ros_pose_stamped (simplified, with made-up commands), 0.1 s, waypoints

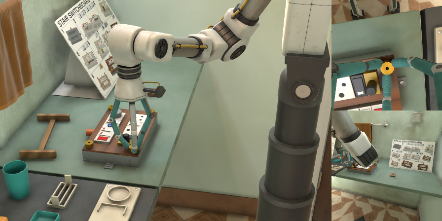R 410 16 56, -2 7 -100, 63 78 4, 17, tips 0 -14 199, 14 7 199, -12 7 198. Base. Camera 88 1057 779, 19 -85 -49, -98 -21 -1
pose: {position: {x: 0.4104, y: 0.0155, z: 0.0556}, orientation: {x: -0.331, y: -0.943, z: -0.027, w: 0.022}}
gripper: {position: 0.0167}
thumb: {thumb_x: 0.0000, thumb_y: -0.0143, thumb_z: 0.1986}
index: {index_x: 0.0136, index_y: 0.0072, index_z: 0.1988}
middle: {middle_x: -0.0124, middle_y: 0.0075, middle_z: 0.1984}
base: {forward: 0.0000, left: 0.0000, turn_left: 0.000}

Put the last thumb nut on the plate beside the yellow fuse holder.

pose: {position: {x: 0.4110, y: 0.0155, z: 0.0562}, orientation: {x: -0.465, y: -0.885, z: -0.026, w: 0.026}}
gripper: {position: 0.0026}
thumb: {thumb_x: 0.0000, thumb_y: -0.0077, thumb_z: 0.1965}
index: {index_x: 0.0021, index_y: 0.0027, index_z: 0.1948}
middle: {middle_x: -0.0029, middle_y: 0.0005, middle_z: 0.1944}
